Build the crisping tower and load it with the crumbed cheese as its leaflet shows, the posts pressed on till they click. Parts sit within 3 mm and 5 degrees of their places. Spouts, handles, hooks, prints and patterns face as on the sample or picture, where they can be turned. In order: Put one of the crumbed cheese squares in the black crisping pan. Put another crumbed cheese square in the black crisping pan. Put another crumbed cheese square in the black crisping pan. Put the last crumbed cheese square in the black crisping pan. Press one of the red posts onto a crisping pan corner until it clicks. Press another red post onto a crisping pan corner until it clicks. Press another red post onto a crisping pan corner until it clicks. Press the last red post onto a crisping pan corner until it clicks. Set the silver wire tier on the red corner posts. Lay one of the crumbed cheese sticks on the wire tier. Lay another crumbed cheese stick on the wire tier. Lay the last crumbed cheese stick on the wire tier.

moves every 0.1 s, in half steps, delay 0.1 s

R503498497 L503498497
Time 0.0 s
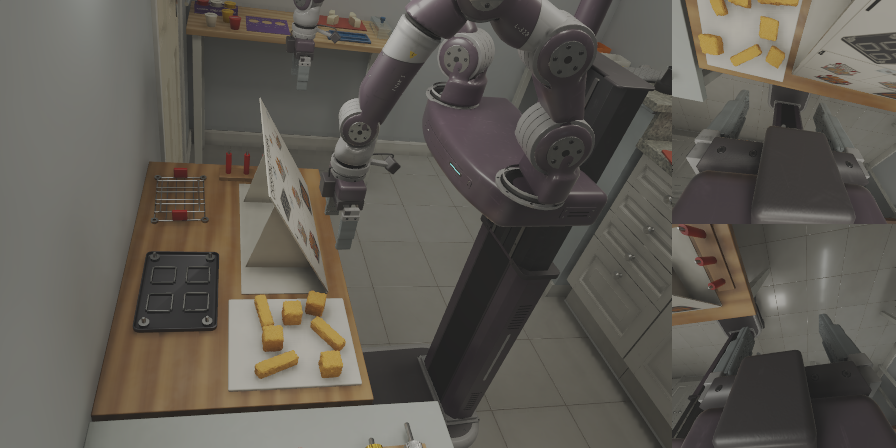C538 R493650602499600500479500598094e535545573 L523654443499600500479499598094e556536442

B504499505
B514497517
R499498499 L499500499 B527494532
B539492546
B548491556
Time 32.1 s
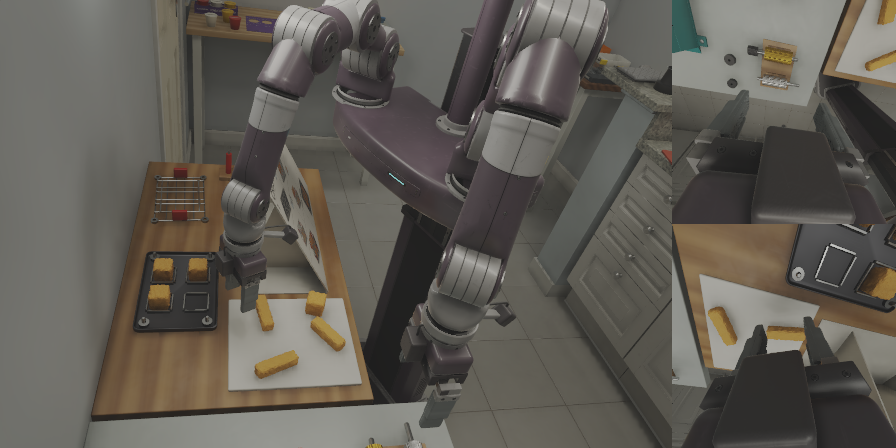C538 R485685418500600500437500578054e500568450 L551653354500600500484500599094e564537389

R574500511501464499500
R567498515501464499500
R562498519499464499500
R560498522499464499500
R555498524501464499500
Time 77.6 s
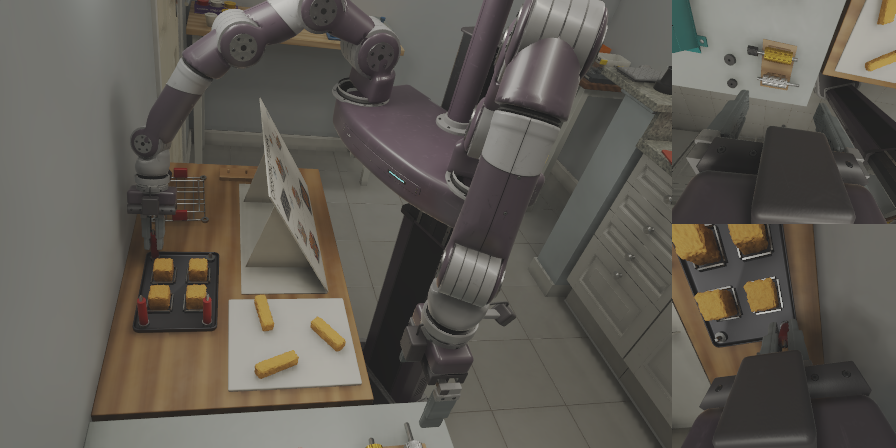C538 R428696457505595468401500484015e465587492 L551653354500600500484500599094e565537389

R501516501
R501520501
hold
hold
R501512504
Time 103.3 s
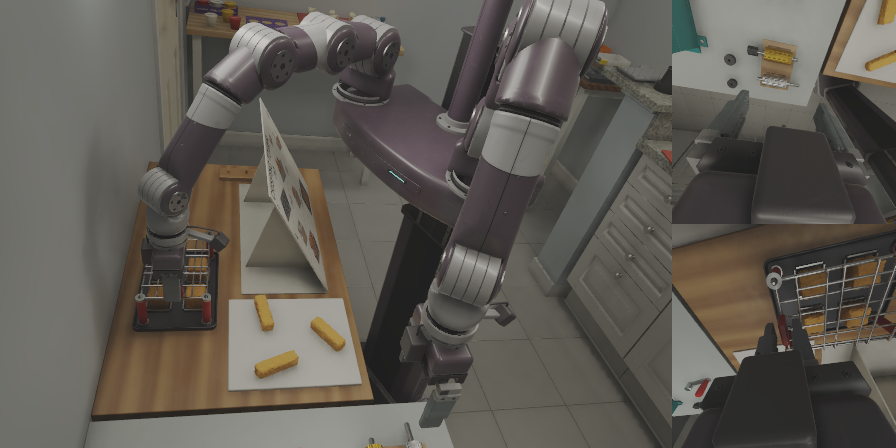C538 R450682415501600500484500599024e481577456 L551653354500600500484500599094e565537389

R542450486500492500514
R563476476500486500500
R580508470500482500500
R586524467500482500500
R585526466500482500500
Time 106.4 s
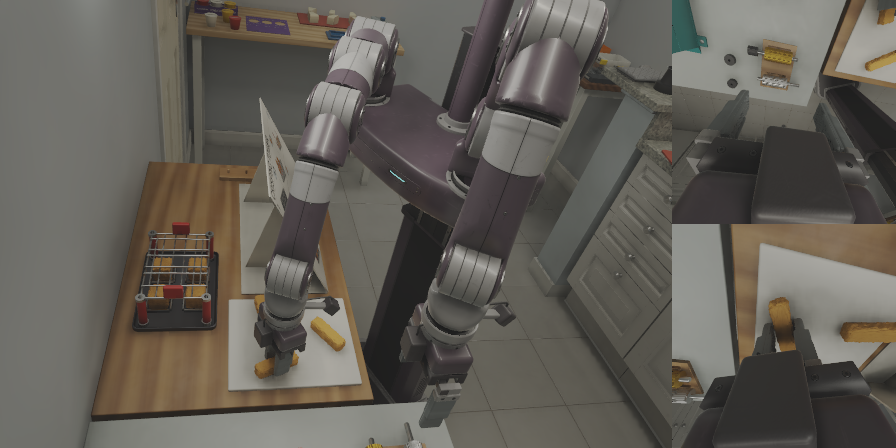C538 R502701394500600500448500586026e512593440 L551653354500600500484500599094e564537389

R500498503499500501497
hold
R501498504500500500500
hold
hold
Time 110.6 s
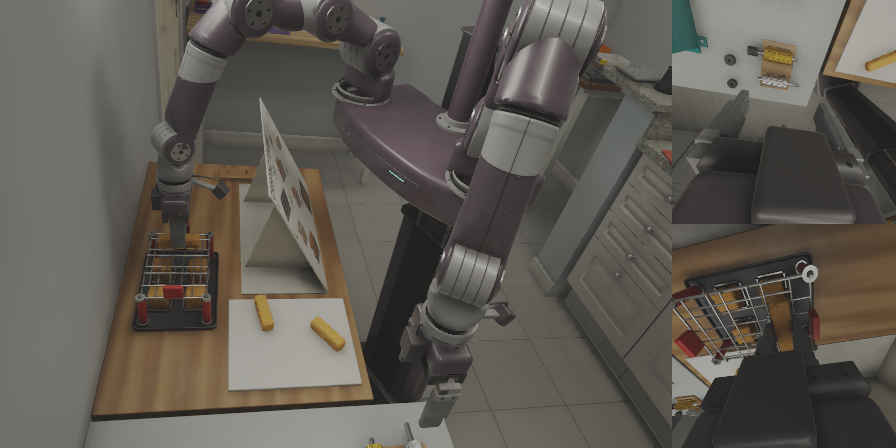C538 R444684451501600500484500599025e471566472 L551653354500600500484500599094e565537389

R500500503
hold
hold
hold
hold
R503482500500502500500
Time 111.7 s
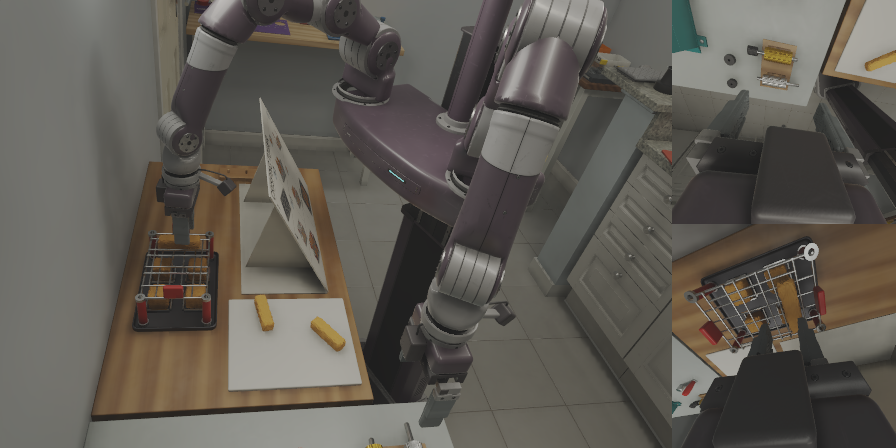C538 R449675445500600500503500600038e476558470 L551653354500600500484500599094e565537389

R538502462500536500500
R538508462500536500500
R539510463500536500500
R539510466500536500500
R541510467499536499500
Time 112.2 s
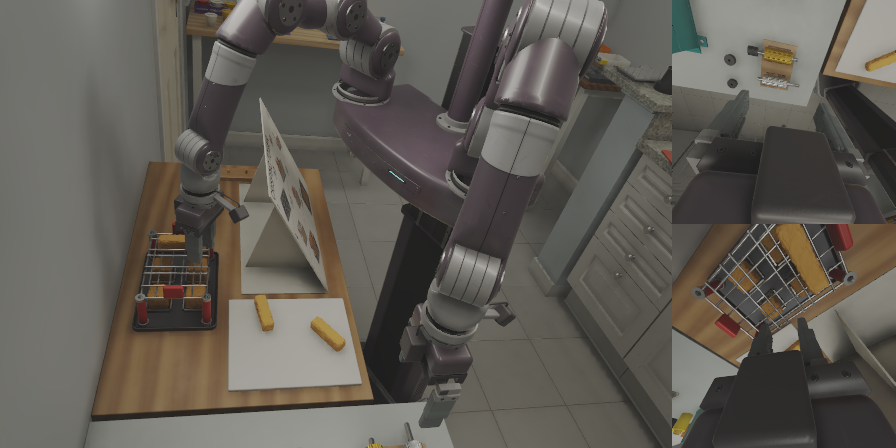C538 R460677434500600501537499593038e483560462 L551653354500600500484500599094e565537389

R541510467497536500500
R541510470499536501500
R542510474500536500500
R544512479500536500500
R544512481500536500500
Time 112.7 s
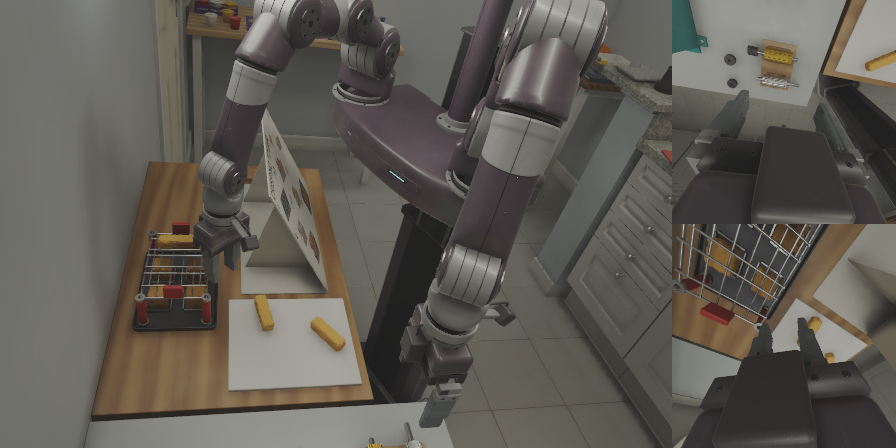C538 R472680426500600501567500575038e491562455 L551653354500600500484500599094e565537389

R545510486499536499500
R548508491497536500500
R551510497499536501500
R552512501500534500500
R552522507500534500500
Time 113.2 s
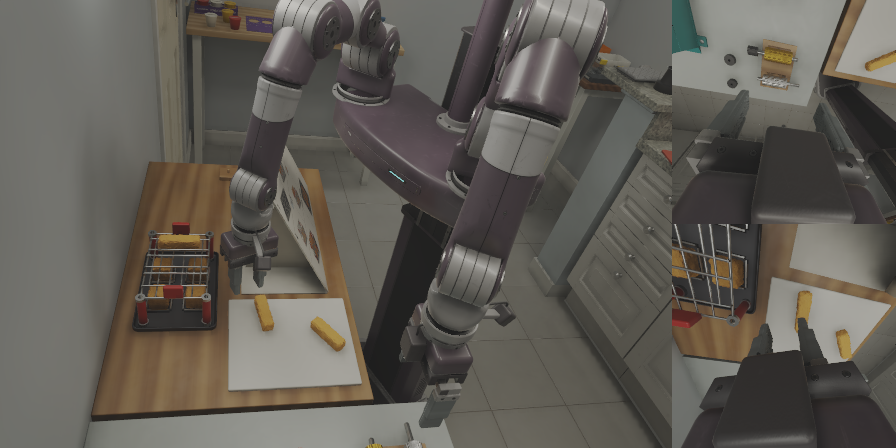C538 R486684424500600500588500548038e499563451 L551653354500600500484500599094e564537389

R547532507499530499500
R530532507499520499500
R513526504
R506518503500502500500
R500510503
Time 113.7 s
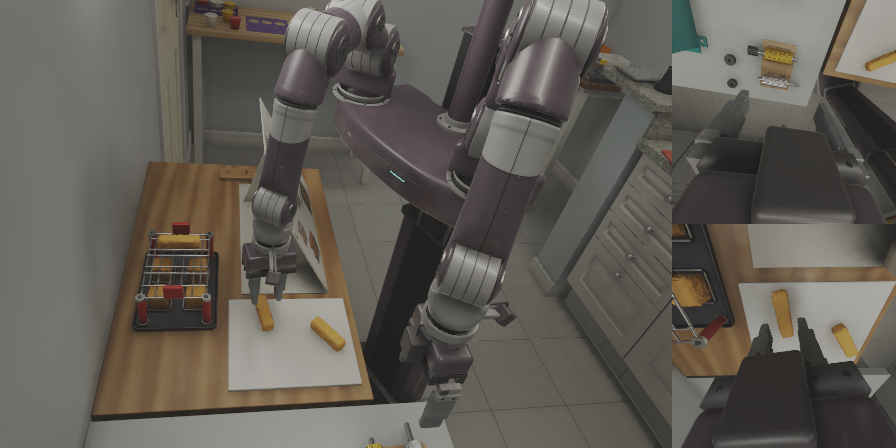C538 R493692425500600500594500533038e502569448 L551653354500600500484500599094e564537389

R500504503
hold
hold
hold
R500508503
R500518503
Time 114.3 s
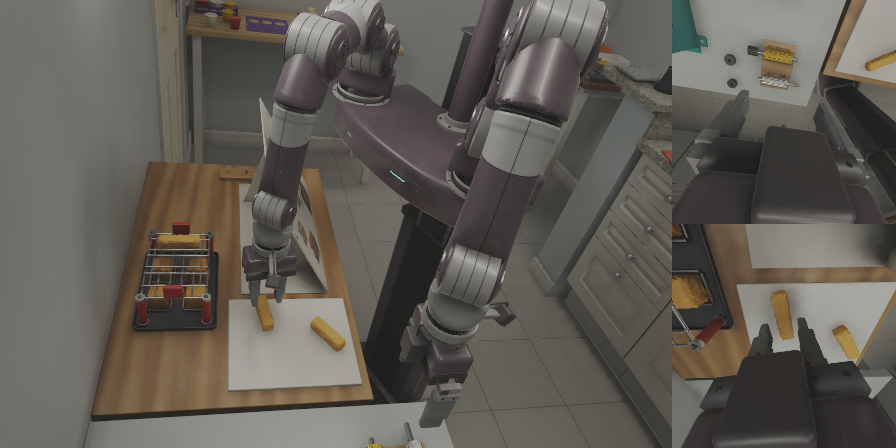C538 R493692425500600500594500533038e502570448 L551653354500600500484500599094e564537389

R500530503
R501536501500500500497
R501530501
R500518503497500500497
R500508503
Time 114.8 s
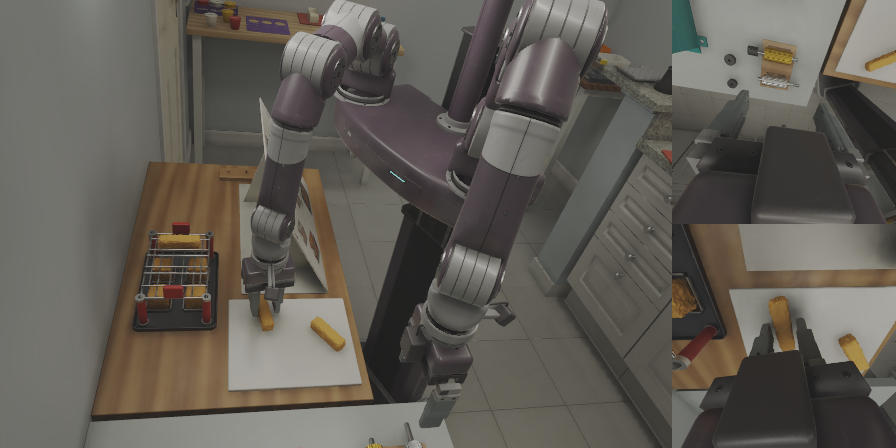C538 R493701425500600501594500533032e501578446 L551653354500600500484500599094e564537389

R500500503500500500497
hold
R501498501500500500497
hold
R500498503499500501497
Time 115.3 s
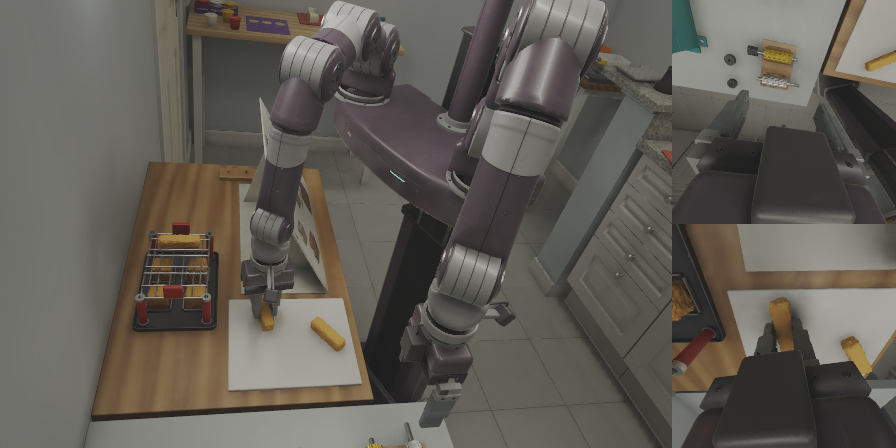C538 R493702425500600500594500533026e501579446 L551653354500600500484500599094e564537389

hold
R501498504500500500500
hold
hold
R501480501
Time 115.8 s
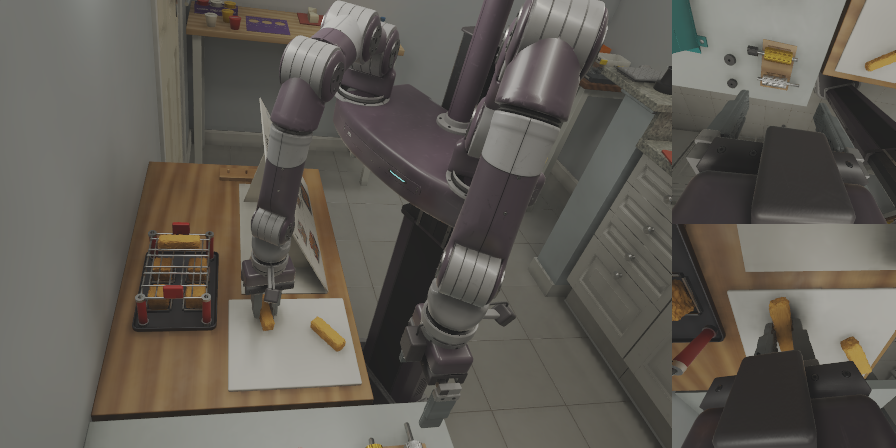C538 R493702425500600500594500533025e501578446 L551653354500600500484500599094e564537389

R501456501
R500428503
R497406503500498500500
R493396499500494500500
R486402497501488499500
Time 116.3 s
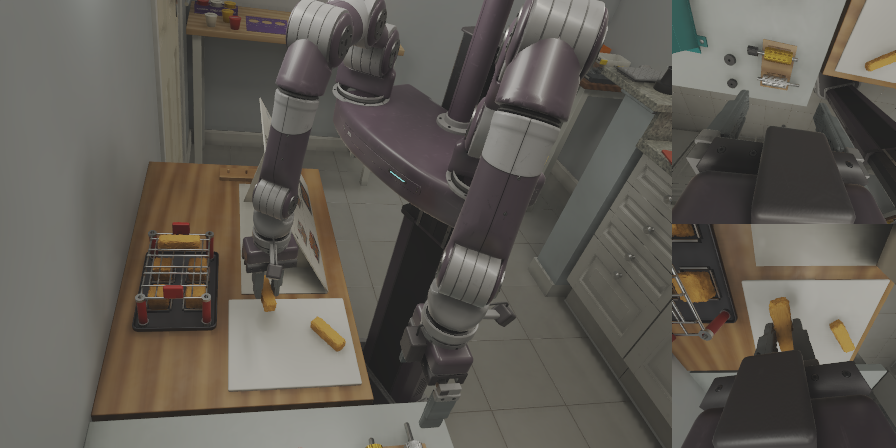C538 R492684425500600499594500534025e502565449 L551653354500600500484500599094e564537389

R472432492501478499500
R459462488500468500500
R453484490500464500500
R453496493500464500500
R456500502500462500500
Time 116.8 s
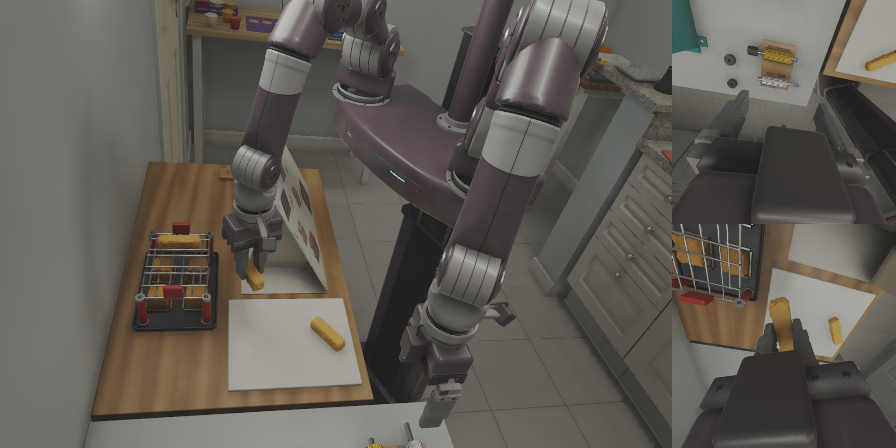C538 R482671421500600500580500560025e498555455 L551653354500600500484500599094e564537389

R456498507500462500500
R458498512500464500500
R458498514500464500500
R456498519499462501500
R459498521499462501500
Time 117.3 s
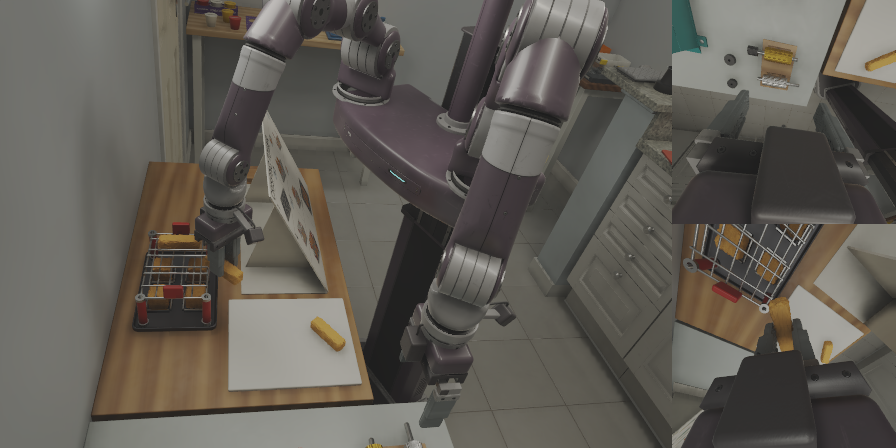C538 R469671423500600500553500585025e491557458 L551653354500600500484500599094e565537389

R459498524500462500500
R459498527500464500500
R461498529500464500500
R461498529500462500500
R459498530500462500500
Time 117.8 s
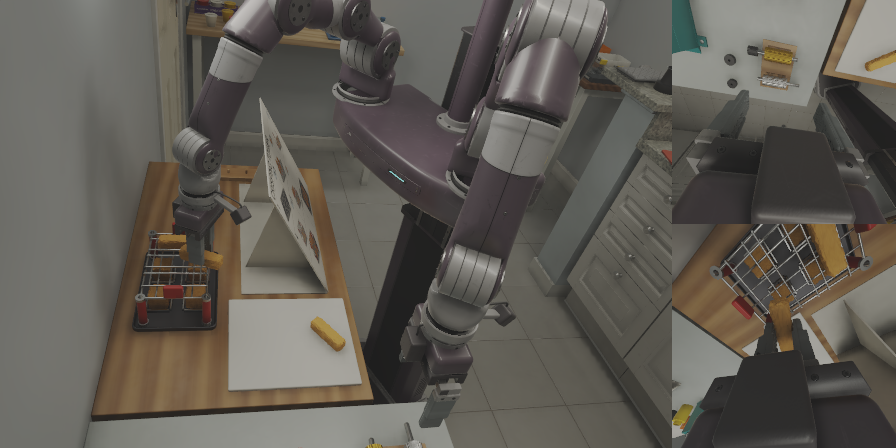C538 R458671430501600500520500598025e484558462 L551653354500600500484500599094e565537389

R461498534500464500500
R459502536499464501500
R462506533499464501500
R472510526501472501500
R483512517501484501500
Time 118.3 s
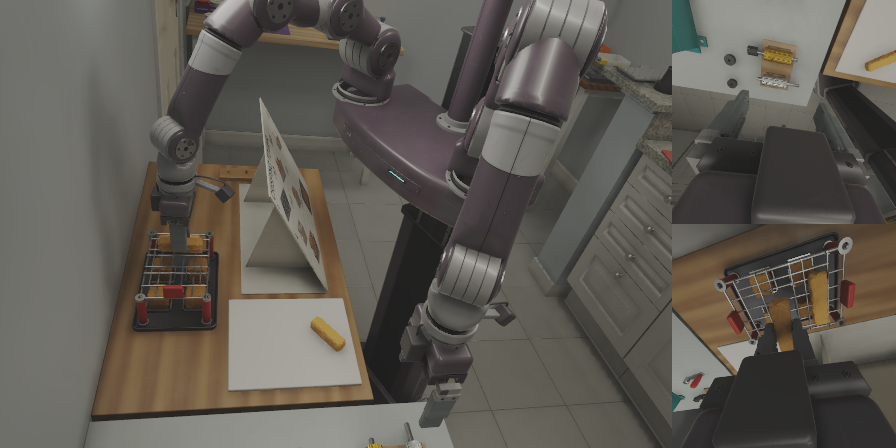C538 R447673438500600500487500599025e477560467 L551653354500600500484500599094e565537389

R493508510500492500500
R499502504
hold
hold
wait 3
R501512501
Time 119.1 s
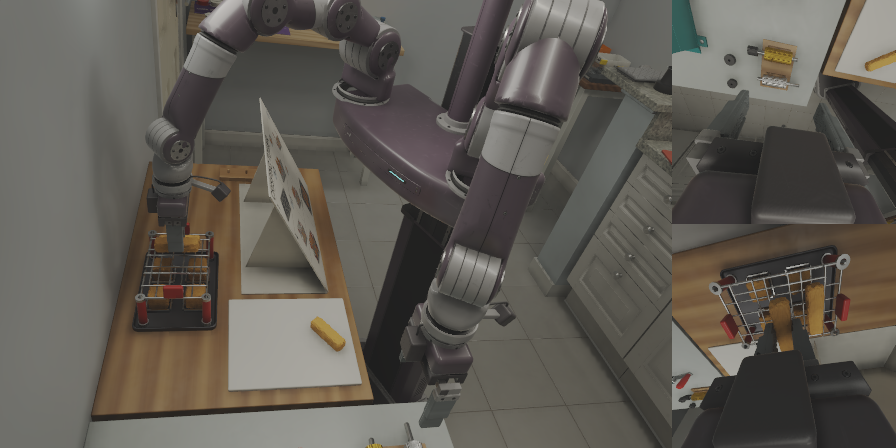C538 R446674438500600500484500599025e476562468 L551653354500600500484500599094e565537389

R501526501
R501532501
R501530501
R501524501
R500516503
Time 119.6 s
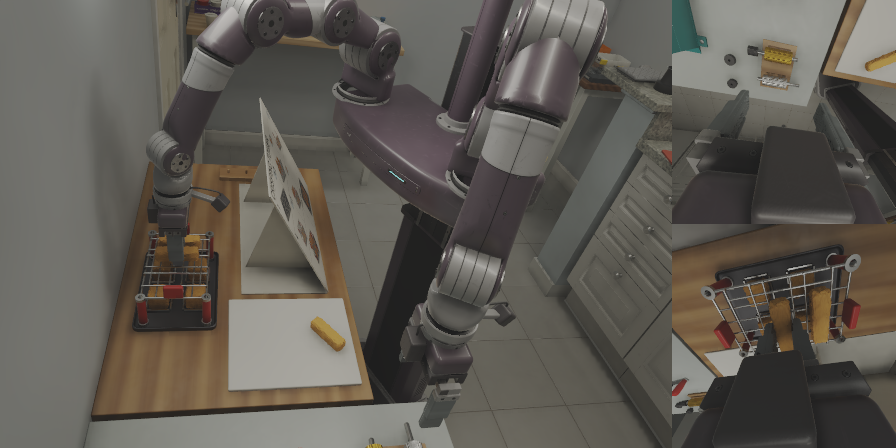C538 R446682438501600500484500599025e475568466 L551653354500600500484500599094e565537389

R501508504
R501502504499500501509
hold
hold
hold
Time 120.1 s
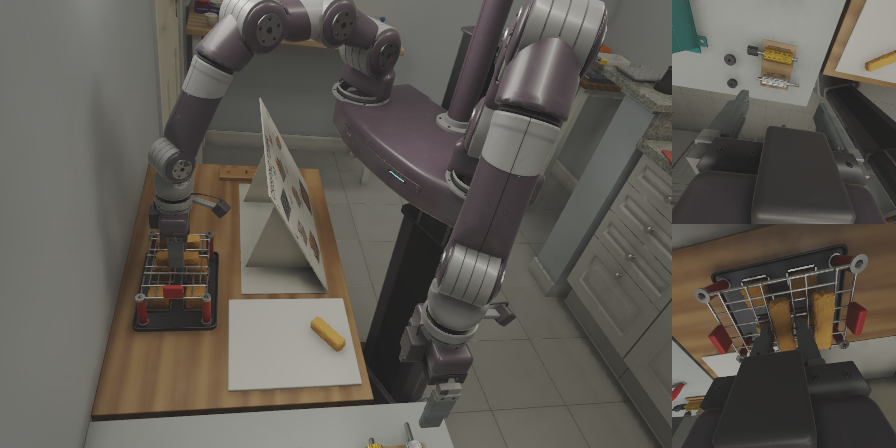C538 R446684438500600500484500599034e475569466 L551653354500600500484500599094e565537389

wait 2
R503482500500502500500
R508464497500504500500
R530454487500510500500
R552454476500518500504
R570474463500526500500
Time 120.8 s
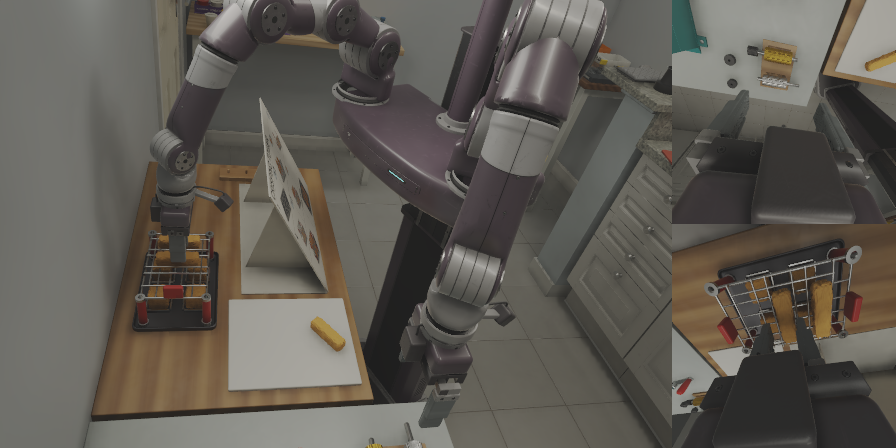C538 R450676436500600500490500599035e480561465 L551653354500600500484500599094e565537389

R583502456501530499500
R590516457501532499500
R592520461500532500500
R593520465499532499500
R595518470499534499500
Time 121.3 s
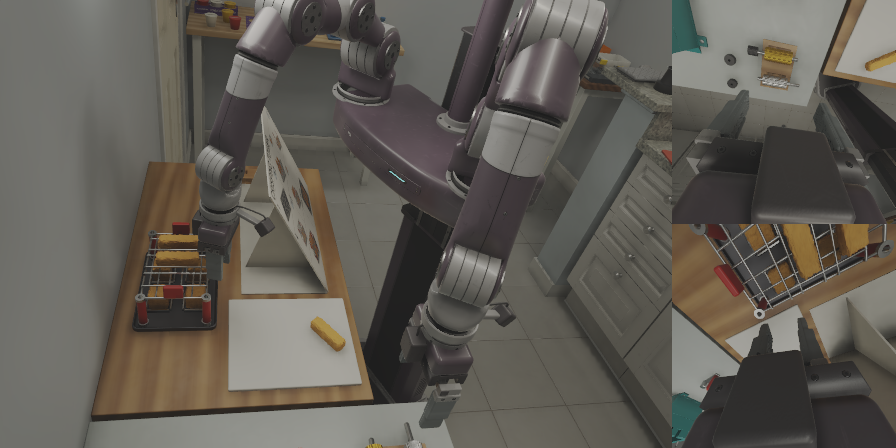C538 R474678425499600501519500598038e494561455 L551653354500600500484500599094e564537389

R595518473497534500500
R597518475497532500500
R599518480500532500500
R597518481500532500500
R597518484499532499500
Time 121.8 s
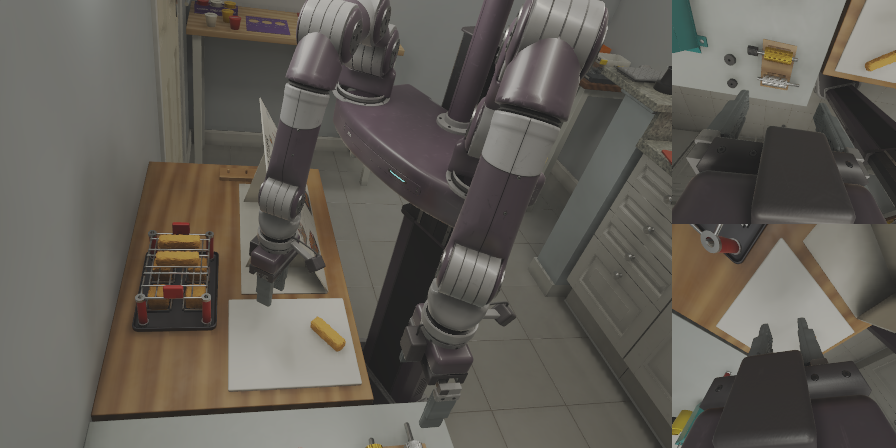C538 R501683418499600500549500587038e511564447 L551653354500600500484500599094e564537389

R597520487499532499500
R590522491499530499500
R576522494499524499500
R551522497499516499500
R527520498499508499500
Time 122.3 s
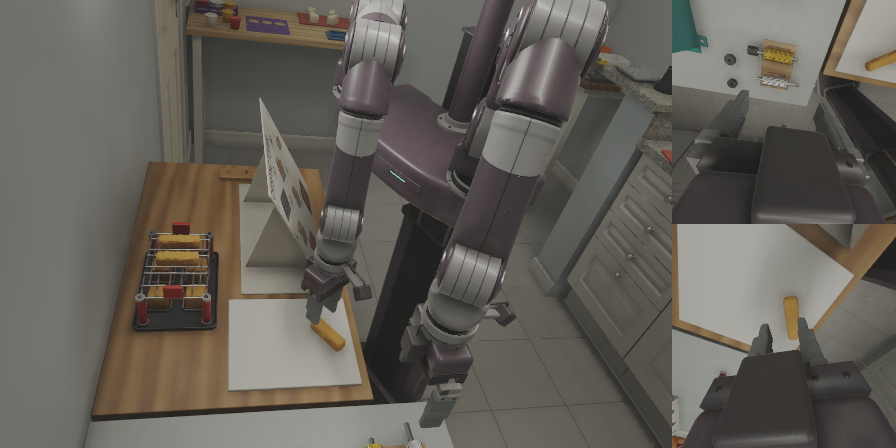C538 R524689415499600500570500572038e526569443 L551653354500600500484500599094e564537389

R511514500
R503508503
R500504503500500500500
hold
R501498501
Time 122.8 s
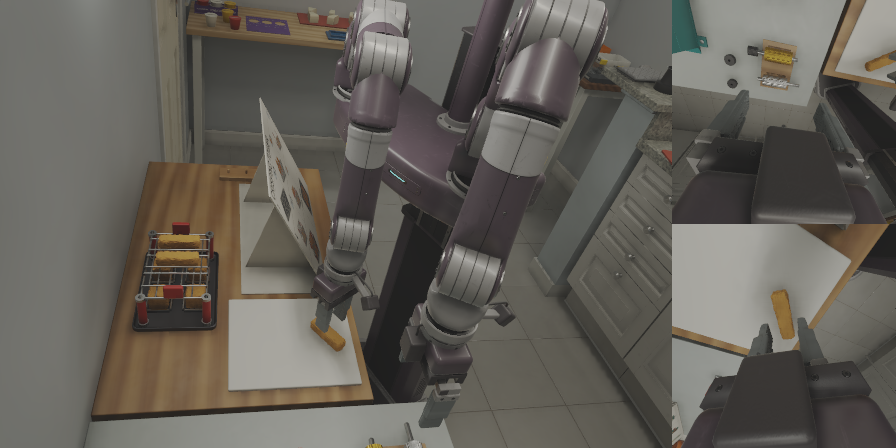C538 R526693415500600500572500570038e527571442 L551653354500600500484500599094e564537389

hold
R500500503
R500508503
R500518503
R501528504500498500500
R501536501499498499497
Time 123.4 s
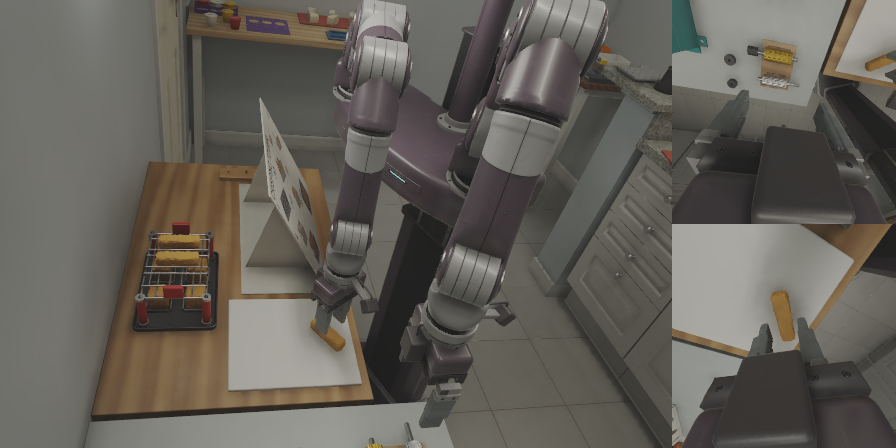C538 R526695415500600500572500570038e527573442 L551653354500600500484500599094e564537389

R500530503
R500518503499500501497
hold
R503500503500500500497
hold
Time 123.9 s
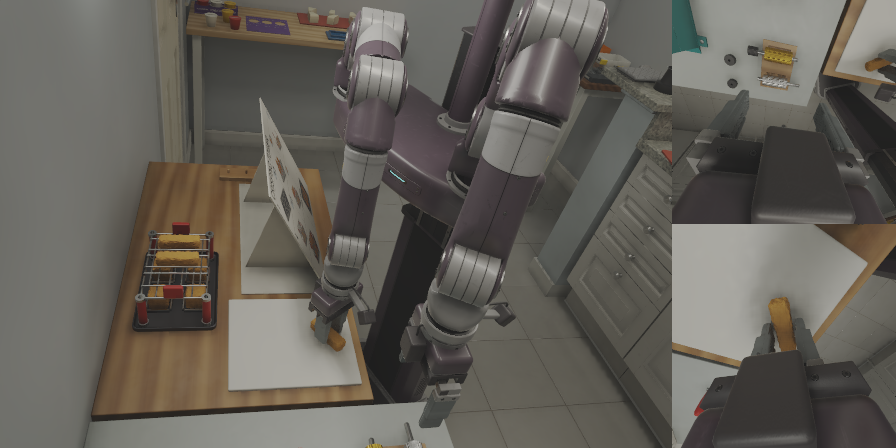C538 R526701415500600500571500571028e527579441 L551653354500600500484500599094e564537389

R500498503500500500497
hold
R500498503499500499497
hold
hold
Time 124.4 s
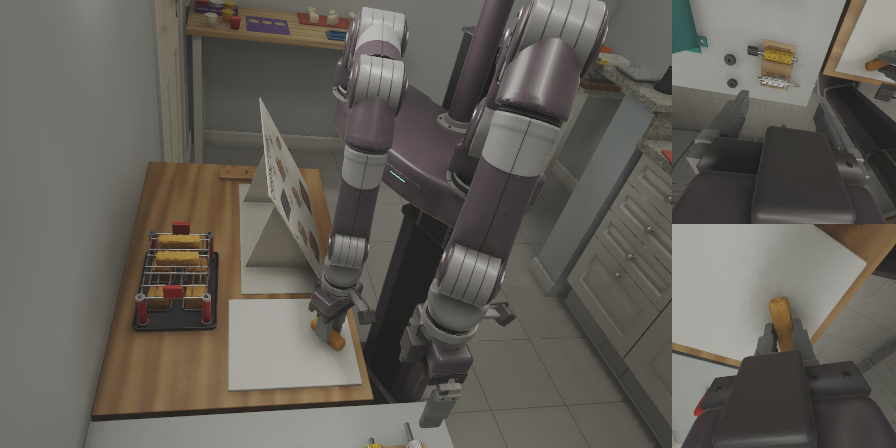C538 R526701415501600500571500571025e527579441 L551653354500600500484500599094e564537389

hold
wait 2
R501484501
R501462501
R500434503
R497414503
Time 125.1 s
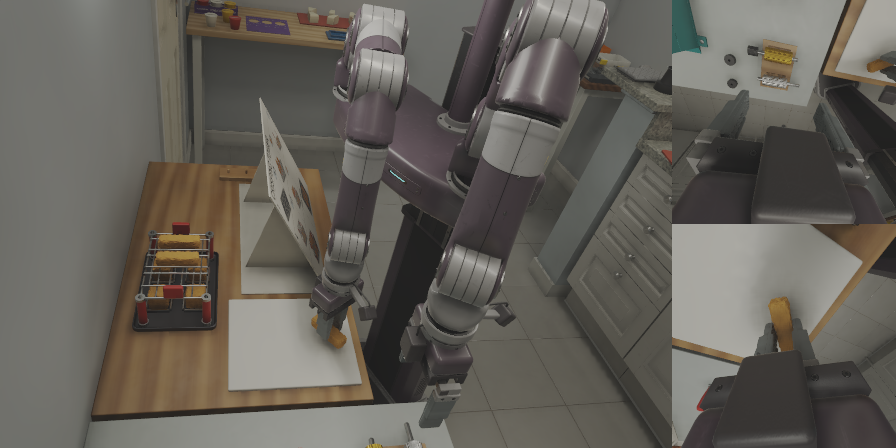C538 R526696415501600500571500571025e527572442 L551653354500600500484500599094e564537389

R487406504501496501500
R472408509501490501500
R446424512500482500500
R424448515500474500500
R408472516503468500500
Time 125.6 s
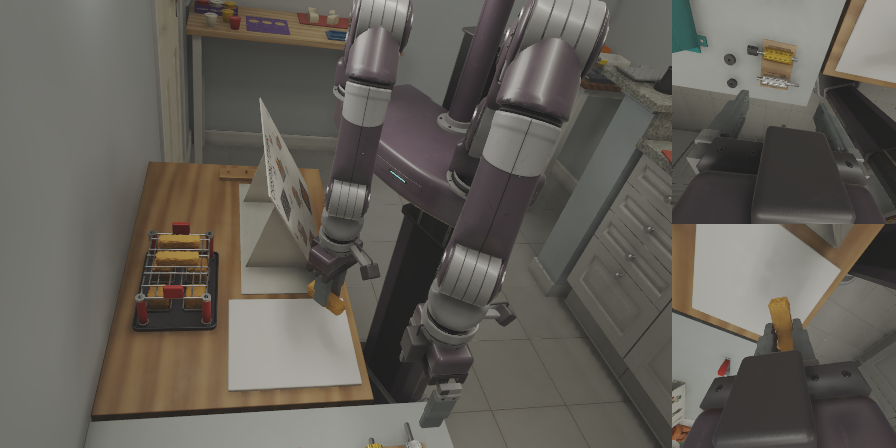C538 R518673416500600499563501578025e520554450 L551653354500600500484500599094e564537389

R403490519503466500500
R401496520500466500500
R403498519500466500500
R401500520501464501500
R400500519499464501500
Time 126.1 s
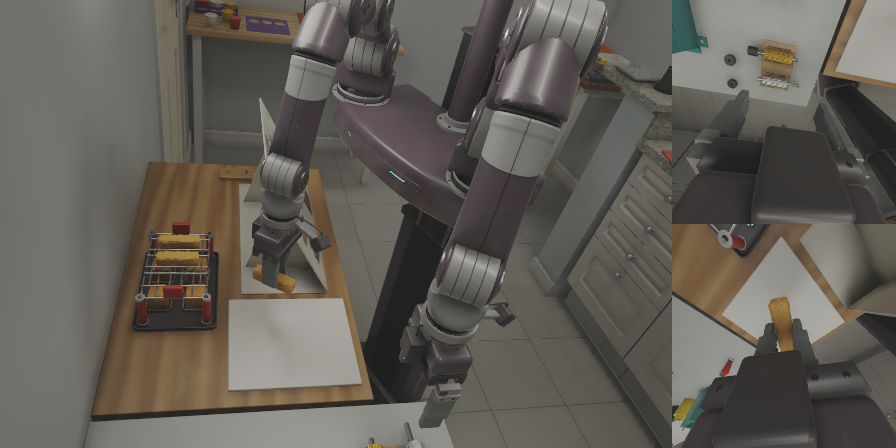C538 R491671420501600500535500594025e502555454 L551653354500600500484500599094e564537389

R400498519499464501500
R400498519500466503500
R400500519501466501500
R403500519500466500500
R410504518499468501500
